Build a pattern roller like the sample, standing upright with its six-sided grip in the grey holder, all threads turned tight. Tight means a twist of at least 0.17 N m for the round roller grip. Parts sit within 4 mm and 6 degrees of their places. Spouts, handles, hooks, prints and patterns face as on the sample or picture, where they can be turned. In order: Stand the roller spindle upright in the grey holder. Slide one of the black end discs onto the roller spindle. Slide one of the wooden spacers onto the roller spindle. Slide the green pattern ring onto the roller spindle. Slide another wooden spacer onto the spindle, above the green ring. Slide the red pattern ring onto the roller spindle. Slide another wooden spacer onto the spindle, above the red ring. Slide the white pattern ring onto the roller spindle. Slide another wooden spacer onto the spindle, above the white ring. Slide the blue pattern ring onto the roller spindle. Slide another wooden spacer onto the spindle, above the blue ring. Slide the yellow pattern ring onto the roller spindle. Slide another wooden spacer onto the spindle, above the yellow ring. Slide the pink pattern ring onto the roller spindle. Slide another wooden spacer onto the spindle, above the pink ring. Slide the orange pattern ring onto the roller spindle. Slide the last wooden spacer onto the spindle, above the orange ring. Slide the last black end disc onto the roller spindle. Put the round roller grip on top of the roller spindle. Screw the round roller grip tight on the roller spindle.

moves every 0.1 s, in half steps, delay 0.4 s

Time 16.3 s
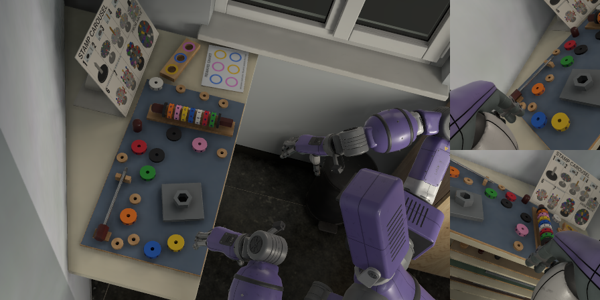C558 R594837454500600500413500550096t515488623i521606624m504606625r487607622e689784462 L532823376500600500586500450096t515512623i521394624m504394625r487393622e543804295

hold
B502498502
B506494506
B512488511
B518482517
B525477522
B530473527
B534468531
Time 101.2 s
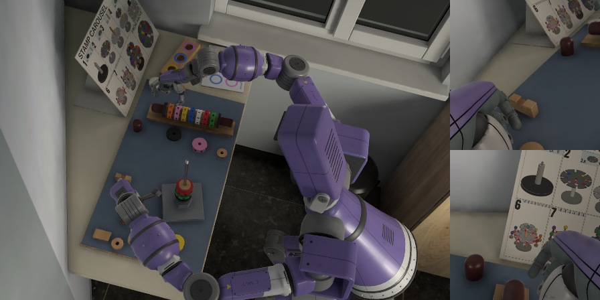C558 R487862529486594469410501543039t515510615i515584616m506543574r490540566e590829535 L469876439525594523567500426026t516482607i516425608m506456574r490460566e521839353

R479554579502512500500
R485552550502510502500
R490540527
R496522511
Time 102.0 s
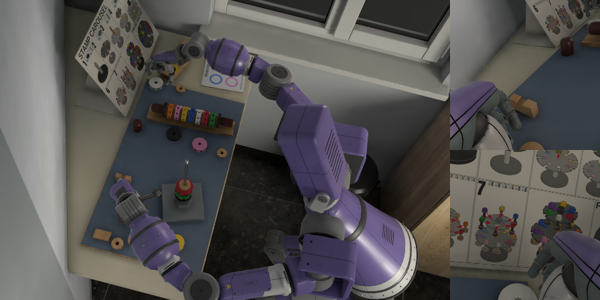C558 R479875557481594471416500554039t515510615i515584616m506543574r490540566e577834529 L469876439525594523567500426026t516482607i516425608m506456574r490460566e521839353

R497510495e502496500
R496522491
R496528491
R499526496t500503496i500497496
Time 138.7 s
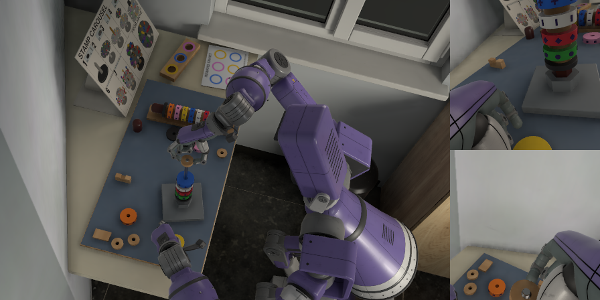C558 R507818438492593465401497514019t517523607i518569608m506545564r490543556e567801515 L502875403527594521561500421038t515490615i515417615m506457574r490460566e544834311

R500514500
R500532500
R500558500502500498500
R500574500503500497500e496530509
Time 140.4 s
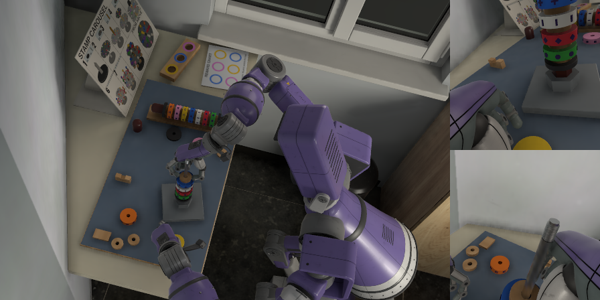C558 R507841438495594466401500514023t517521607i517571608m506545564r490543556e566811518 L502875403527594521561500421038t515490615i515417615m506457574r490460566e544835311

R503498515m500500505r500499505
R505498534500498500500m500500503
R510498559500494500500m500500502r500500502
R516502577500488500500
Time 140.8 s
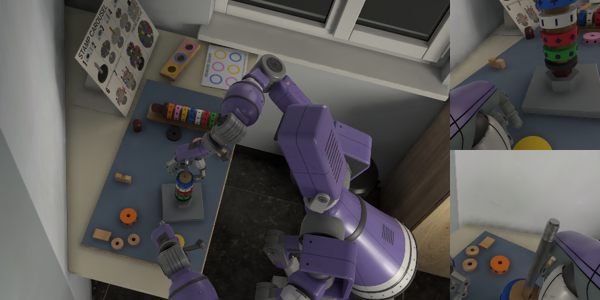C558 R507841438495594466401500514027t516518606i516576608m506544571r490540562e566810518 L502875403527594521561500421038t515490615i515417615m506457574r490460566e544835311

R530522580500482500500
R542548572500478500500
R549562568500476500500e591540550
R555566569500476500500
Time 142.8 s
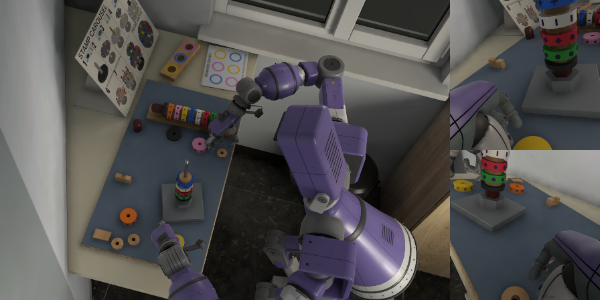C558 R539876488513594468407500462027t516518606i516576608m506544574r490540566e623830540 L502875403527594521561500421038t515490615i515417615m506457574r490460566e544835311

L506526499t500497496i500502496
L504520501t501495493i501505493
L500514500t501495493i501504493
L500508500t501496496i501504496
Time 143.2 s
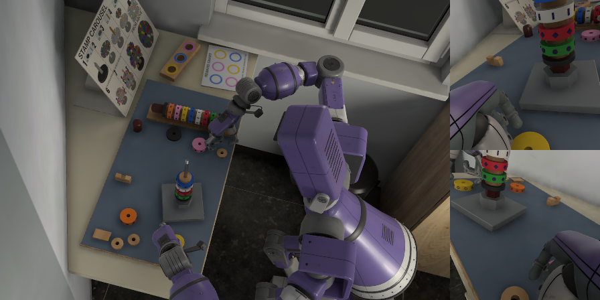C558 R539876488513594469407500462027t516518606i516576608m506544574r490540566e623830540 L503878402527594521560500420038t515490615i515417615m506457574r490460566e545836310

Lt499499502i499502501
Lt499497503i500505502m500500498r500500498
Lt499493502i500509501m500500497r500500497
Lt500492500i501509499m500500497
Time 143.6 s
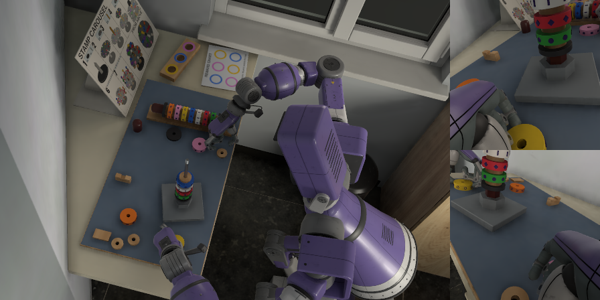C558 R538876488513594469407500462027t516518606i516576608m506544574r490540566e623830540 L504881403527594521560500420031t516485608i516420608m506457574r490460566e545837310

Li501508498m500500497r500500497
Lm500500497r500500497
Lt500492499m500500497
L500500498m500500497r500500497
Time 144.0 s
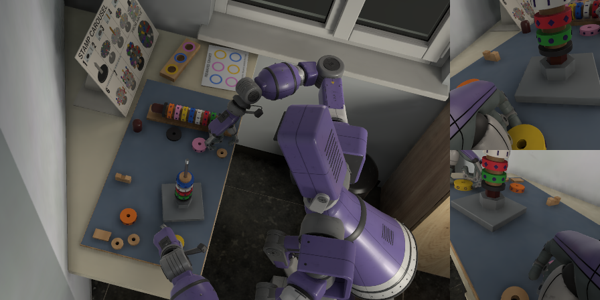C558 R539876488513594469407500462027t516518606i516576608m506544574r490540566e623830540 L504881403527594521560500420030t515485610i515422610m507457571r490460563e545837310

L500486500e500488498
L500466502500498500500m500500497r500499497
L502432511500492500500
R500500500 L504406519500486500500
L504392528500482500500m500499498r500499499
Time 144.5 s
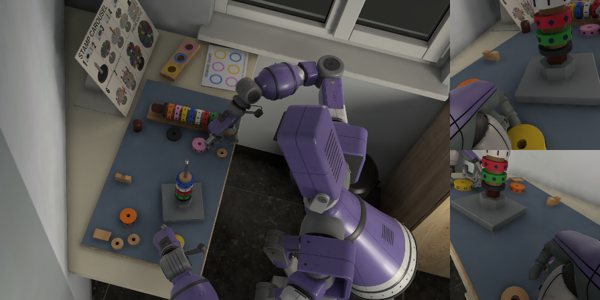C558 R539876488513594469407500462027t516518606i516576608m506544574r490540566e623830540 L504881402527594521560500420030t515485610i515422610m507457567r490460560e545836310

L503392533500480500500e477454524
L503388535500478500500
L505390534500478500500t501492498m500499499r500499499
L505388534500478500500
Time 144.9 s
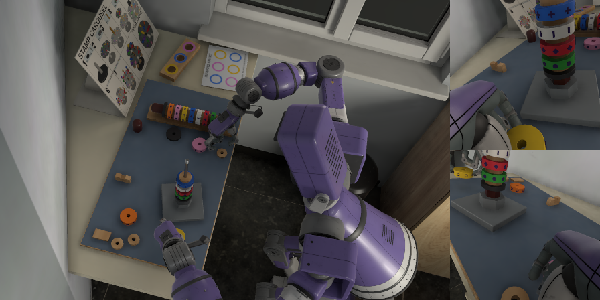C558 R539876488513594469407500462027t516518606i516576608m506544574r490540566e623830540 L504866405526594522565500424030t515485610i515422610m507457564r490459557e543831311

L505386536500478500500
L505388536500478500500e478434546
L505392536500480500500e484430546
L506398538500478500500
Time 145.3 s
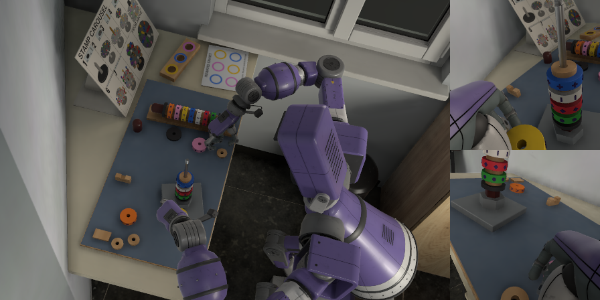C558 R538876488513594469407500462027t516518606i516576608m506544574r490540566e623830540 L505844412522594526576500435031t515485610i515422610m507455563r490457556e538821318

L508410549500480500500
L509444565500486500500
L508476577
L505496571
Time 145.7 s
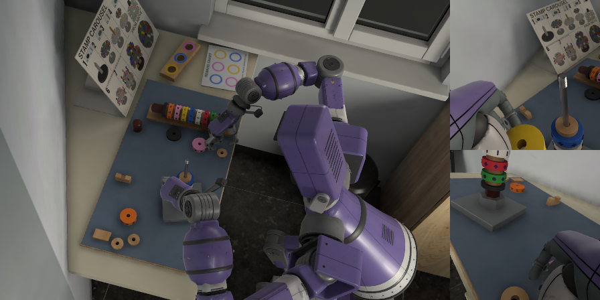C558 R538876488513594469407500462027t516518606i516576608m506544574r490540566e623830540 L505821419518594529585500448031t515485610i515422610m507455562r490457556e533807328

L505504552
L503504525
hold
hold
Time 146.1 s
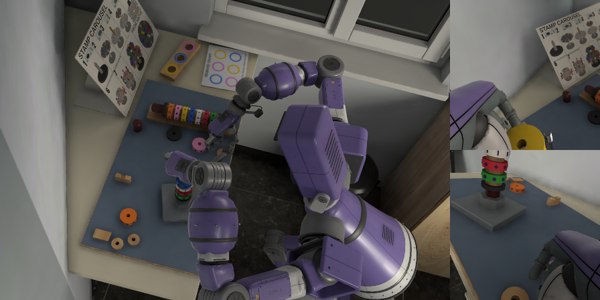C558 R538876488513594469407500462027t516518606i516576608m506544574r490540566e623830540 L507811433516594530589499455031t515485610i515422610m507455562r490457556e529799341

hold
L500502500
L500504502
L500506502
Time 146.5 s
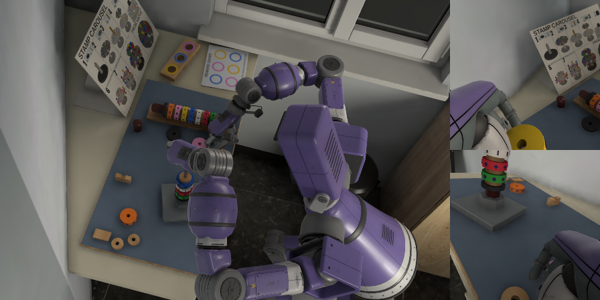C558 R538876488513594469407500462027t516518606i516576608m506544574r490540566e623830540 L507811438516594530589500455031t515485610i515422610m507455562r490457556e529799344

L500508502
L500510500
L500512500
L500512500
L500512500e502502492
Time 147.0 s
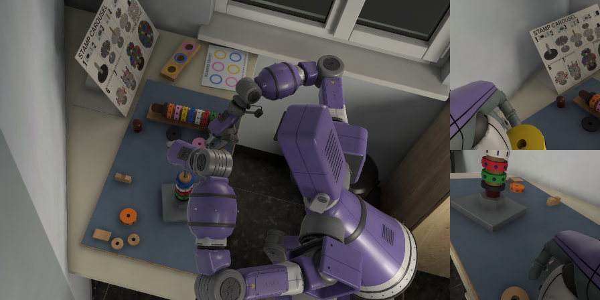C558 R538876488513594469407500462027t516518606i516576608m506544574r490540566e623830540 L507812438516594530589500455031t515485610i515422610m507455562r490457556e528800344

L500512500e502502492
L500510498e501502494
L500512500
L500512500
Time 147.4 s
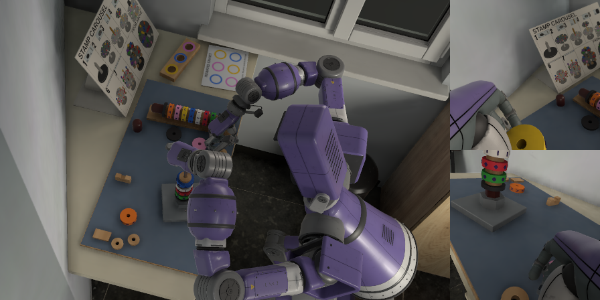C558 R538876488513594469407500462027t516518606i516576608m506544574r490540566e623830540 L507815438516594530589500455031t515485610i515422610m507455562r490457556e528801343

L500508500
L500504500
hold
hold
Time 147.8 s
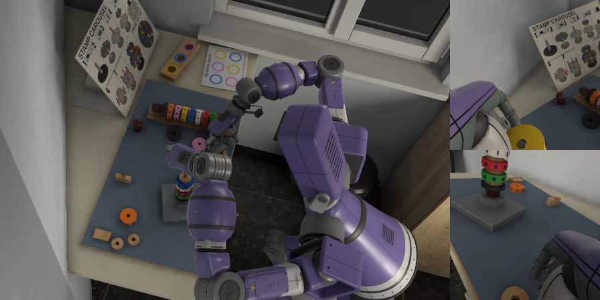C558 R538876488513594469407500462027t516518606i516576608m506544574r490540566e623830540 L507817438516594530589500455031t515485610i515422610m507455562r490457556e528801342

hold
L500510500
L500526500
L500550500
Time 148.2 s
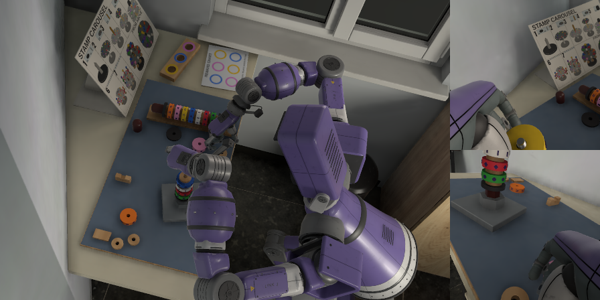C558 R538876488513594469407500462027t516518606i516576608m506544574r490540566e623830540 L507818438516594530589500455031t515485610i515422610m507455562r490457556e528802342

L500568500
L500570498
L500562498500502500500e499524485
L500540500e500514490
L500522500t501494499i501506499
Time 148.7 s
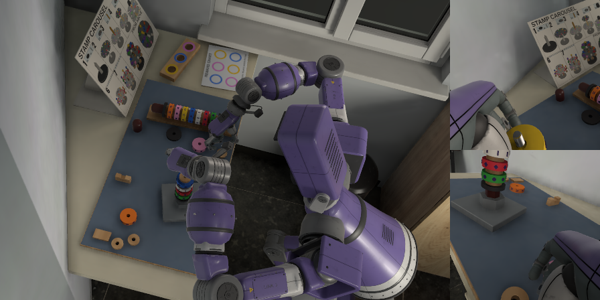C558 R538876488513594469407500462027t516518606i516576608m506544574r490540566e623830540 L508825438516594530589500455031t515485610i515422610m507455562r490457556e527806341

L500508500t500498500i500502500
Lt500500501i500500501
Lt499501502i500499502
Lt499501503i500498504
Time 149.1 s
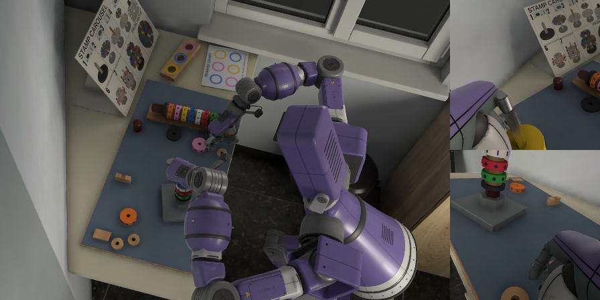C558 R538876488513594469407500462027t516518606i516576608m506544574r490540566e623830540 L508836438516594530589500454031t515485610i515422610m507455562r490457556e527810339

Lt499501503
Li500499503
L498500498t501501502m500501502r500501502
L492498488t501502501i500499501m500502507r500501505
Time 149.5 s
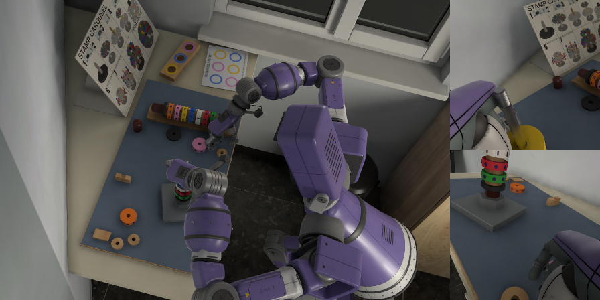C558 R538876488513594469407500462027t516518606i516576608m506544574r490540566e623830540 L507836438516594530589500454034t515486611i515420612m507455562r490457556e527810339

L485498472i500498500m500501508r500501505
L474498451500500502500t500502500m500501507r500501505
L464502437497502503500t500499496i500501496m500500506r500502506
L456522439495502503500t501495493i501504493
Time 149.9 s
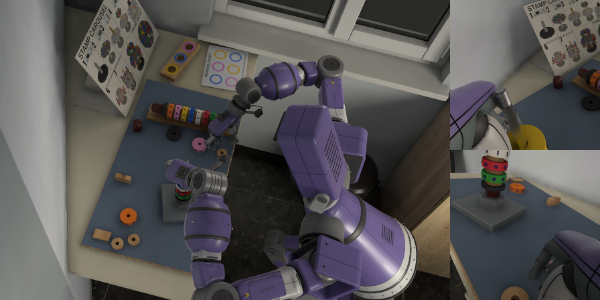C558 R538876488513594469407500462027t516518606i516576608m506544574r490540566e623830540 L507836437516594530589500454036t515488615i515418616m507456565r490458558e527811338

L453548453493504505500t501495493i501504493
L447570460491504504500t501496496i501504496e509528475
L445576460491504506500t500500499i499500500
L443578459491506506500t500497499i500503499m500500499r500500499
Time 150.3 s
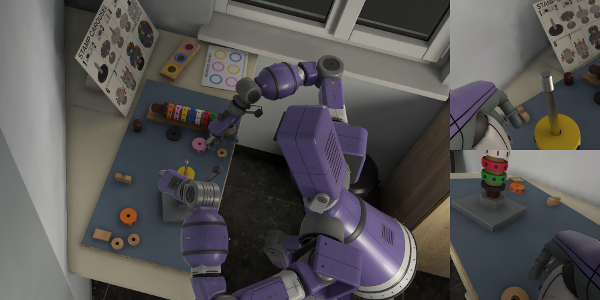C558 R539876488513594469407500462027t516518606i516576608m506544574r490540566e623830540 L500837426514595529588501453034t515487611i516419612m507457574r490460565e530814330

L441584459491506506500t500498499i500502499m499500500r500499500
L441580461491504506500t500497499
L443578459491504506500t501500500m500500501r500500501
L443572459491504504500t500501500
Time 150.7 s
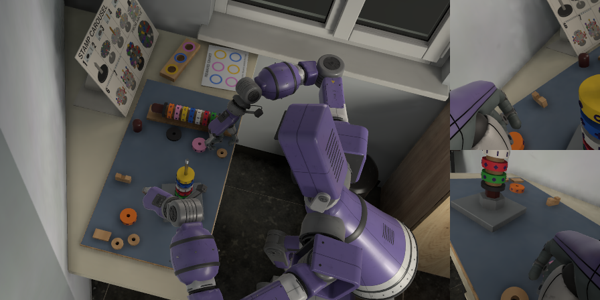C558 R539876488513594469407500462027t516518606i516576608m506544574r490540566e623829540 L489853417512597522587501450029t516484607i516422608m507457574r490460566e532821325

L443566459493504505500t500501500
L456548468495504505500e500512498
L470530477495502503500
L486512489
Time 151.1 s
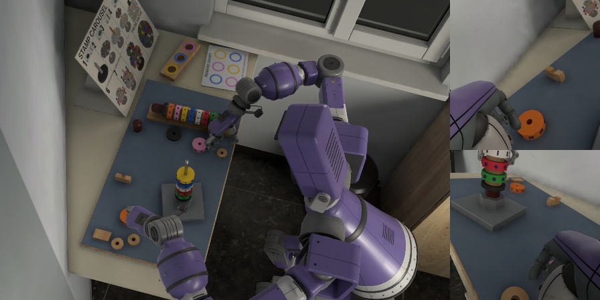C558 R539876488513594469407500462027t516518606i516576608m506544574r490540566e623829540 L477869409509598515585500447026t517482606i516424607m506457575r490460566e532828324

hold
L500500500500500502500
hold
hold
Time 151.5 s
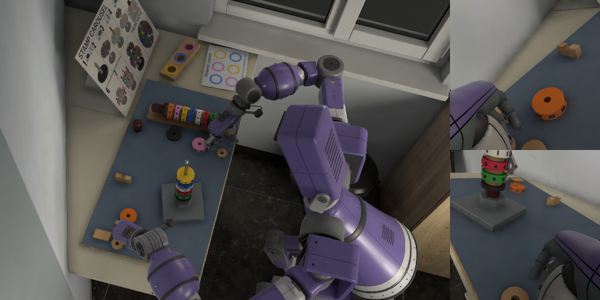C558 R538876488513594469407500462027t516518606i516576608m506544574r490540566e623830540 L470876404508599512584500446027t516482606i516424607m506457575r490460566e532830324

R501508494
R502516490
R503522488
R503526488
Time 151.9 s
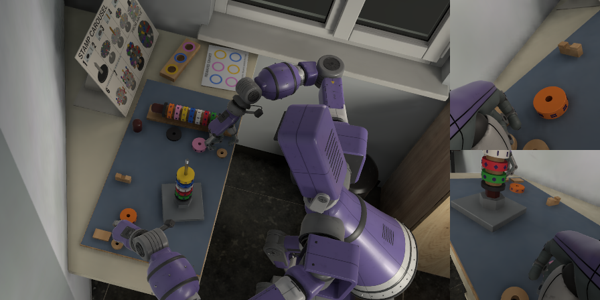C558 R538876488513594469407500462027t516518606i516576608m506544574r490540566e623829540 L470876404507599512584500446027t516482606i516424607m506457575r490460566e532830324

R502524492
R501520496t500502500i500497500
R500512500t500504500i500495500
Ri501495500
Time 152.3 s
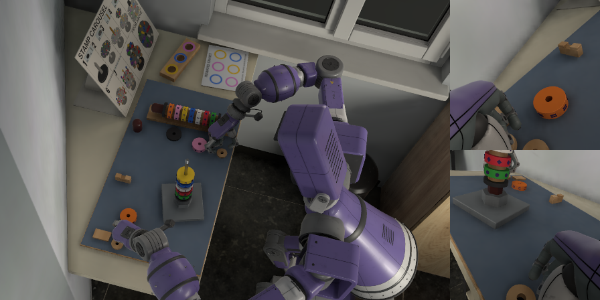C558 R539880486513594469407500462027t516518606i516576608m506544574r490540566e623830540 L470876404507599512584500446027t516482606i516424607m506457575r490460566e532830324

Rt501504500i501495500
Rt500503500i500495500
R500502500i500496500
Rt499500500i500499500
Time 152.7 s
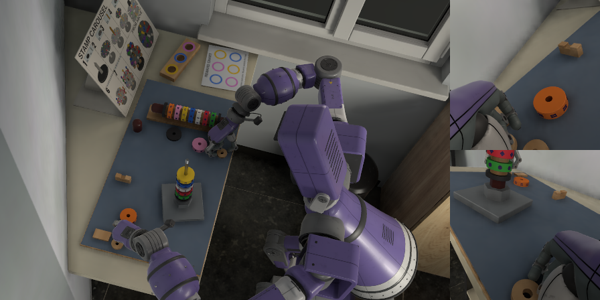C558 R539883486513594469407500462022t517521606i517571607m506544574r490540566e623831540 L470876404507599512584500446027t516482606i516424607m506457575r490460566e532830324

Rt500503499i501496498m500500498r500500498
Rt500507498i501493497m500500497r500500497
Rt500508498i501492497m500500497
Rt500509498i502490497m500500497r500500497
R500500500m500500497r500500497
R498486498m500500497
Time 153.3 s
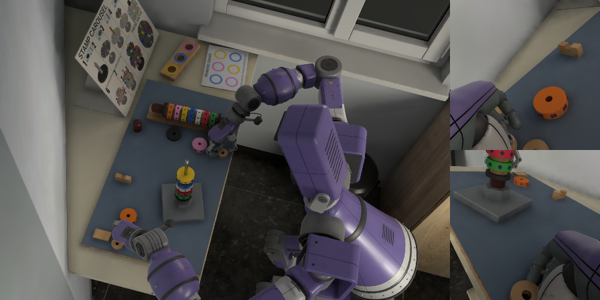C558 R539883486513594469407500462019t517522606i517568607m506544573r490540565e623831540 L470876404507599512584500446027t516482606i516424607m506457575r490460566e532830324

R497468495t500509497m500500497r500500497
R489440483500504502500t500506498i501492497m500500497
R480418469500508502500t500503498i500494498m500500497r500501497
R472410457500512500500m500500497
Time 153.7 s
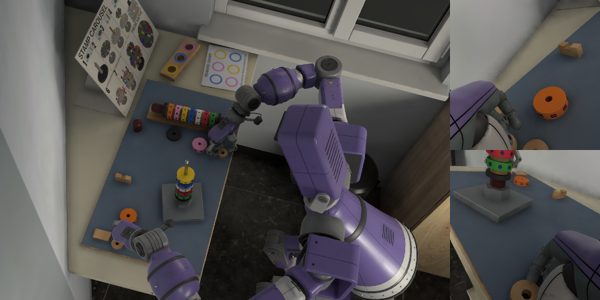C558 R539883486513594469407501462018t517523607i518568608m506544569r490540561e623831540 L470876404507599512584500446027t516482606i516424607m506457575r490460566e532830324

R466408450500514500500t500504498e442480502
R464410447500514500500t499505498i501492497m500501498r500501499
R465410445500512500500t500506498i502491497
R466412448498512500500t500507497i502490496r500501499 L500500500
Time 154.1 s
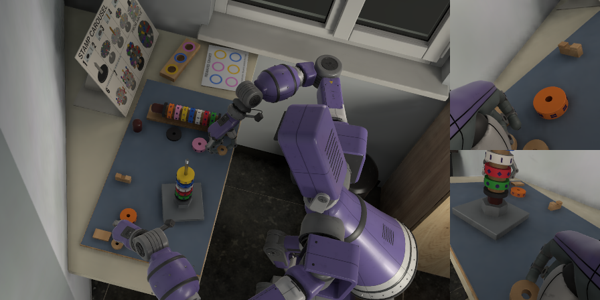C558 R536869481511594468406500466018t517523607i517569608m506544565r490541558e618829540 L470876404507599512584500446027t516482606i516424607m506457575r490460566e532830324

R465410445498514500500t500508497r499501499
R465410445500514500500i501489495
R465408445500514500500t500505498i501492497e425448470
R464408447500514500500t500507497i501491496e428440462
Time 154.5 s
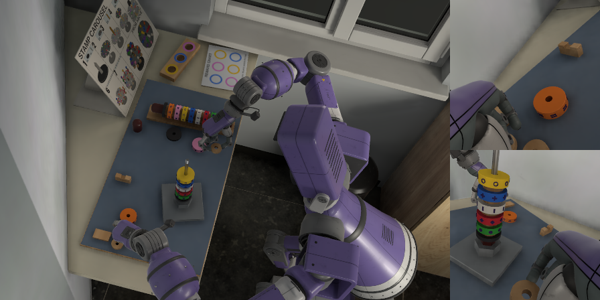C558 R529851470509594467403500475019t517523607i517569608m506545563r490542557e603823539 L470876404507599512584500446027t516482606i516424607m506457575r490460566e532830324

R465408445500514500500t500503498i501494497e434436457
R465412445500514502500i501494498
R463416443500514502500
R458438438500510500500
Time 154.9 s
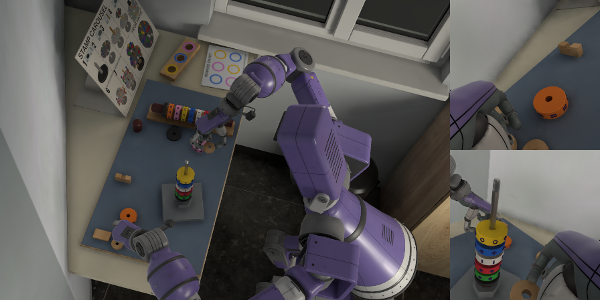C558 R522832460506594466401500485019t517523607i517569608m506545563r489543556e587813532 L470876404507599512584500446027t516482606i516424607m506457575r490460566e532830324

R457462434500506500500
R463488443500504500500r500500501
R474500460t499503499e474484468
R486504481
